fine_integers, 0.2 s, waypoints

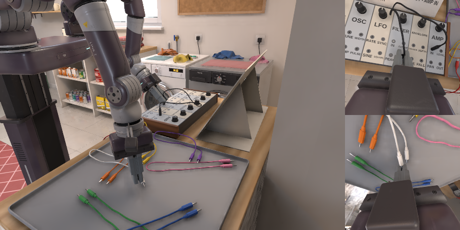R 483 -395 908, 7 -9 -99, 84 54 1, 2. L 458 78 936, 65 -24 -72, -35 -94 -1, 9. Base. Camera 655 -826 1286, -16 89 -42, 99 16 -3
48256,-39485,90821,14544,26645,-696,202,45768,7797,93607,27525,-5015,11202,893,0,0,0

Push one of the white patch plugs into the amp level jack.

47437,-38185,95011,16348,24646,287,0,45660,7815,92453,27554,-5018,11060,0,-7,9,-1
